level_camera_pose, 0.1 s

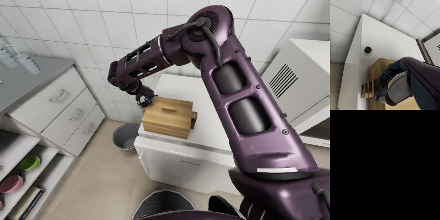R -94 400 377, -12 99 -9, 76 14 63, 24, tips 12 19 105, 20 56 105, 5 55 106, -8 35 47, -18 35 43. Base. Camera 513, 0 77 64, 100 0 0
R477600344488599491576514563024t500500500i500500500m500500500r500500500l500500500 B500500500

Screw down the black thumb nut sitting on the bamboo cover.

R476600344492599487551515585033t501494500i500505500m500506500r500500501
